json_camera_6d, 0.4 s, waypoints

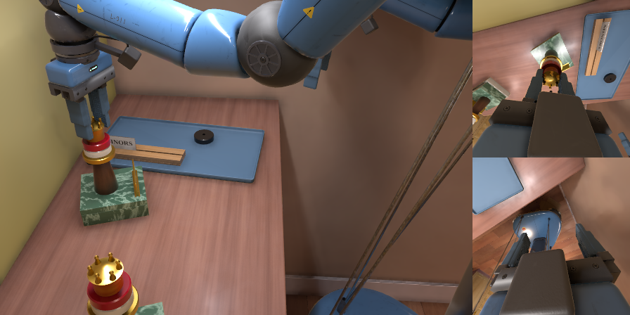R 180 -189 973, -9 79 61, 38 -54 75, 94. L -241 -55 732, -1 81 59, 43 -53 73, 34. Camera 561, 1 -81 -58
{"right": {"position": [0.180, -0.189, 0.973], "rotation": [-0.922, -0.296, 0.251, 0.378, -0.537, 0.755], "gripper": 0.094}, "left": {"position": [-0.241, -0.055, 0.732], "rotation": [-0.902, -0.261, 0.343, 0.431, -0.526, 0.733], "gripper": 0.034}}

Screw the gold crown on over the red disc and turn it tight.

{"right": {"position": [0.178, -0.189, 0.974], "rotation": [-0.922, -0.294, 0.252, 0.378, -0.537, 0.754], "gripper": 0.094}, "left": {"position": [-0.242, -0.048, 0.738], "rotation": [-0.164, -0.576, 0.801, 0.986, -0.088, 0.139], "gripper": 0.022}}
